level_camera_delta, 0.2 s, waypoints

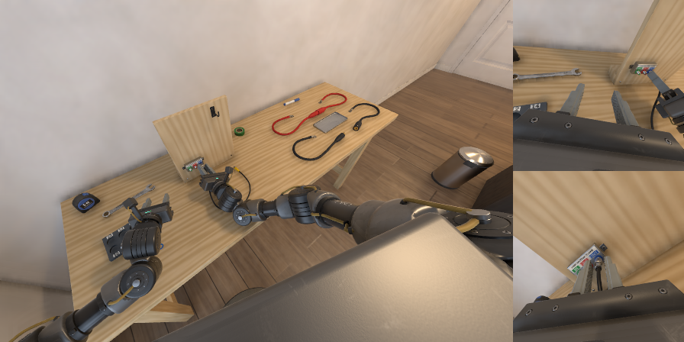R -232 600 514, -63 0 78, 68 48 55, 23. L -354 567 333, -29 42 86, 95 0 32, 50. Base. Camera 1534, 0 77 64, 100 0 0

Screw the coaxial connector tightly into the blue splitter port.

R500500500537500455497 L500500500500500500500 B500500500
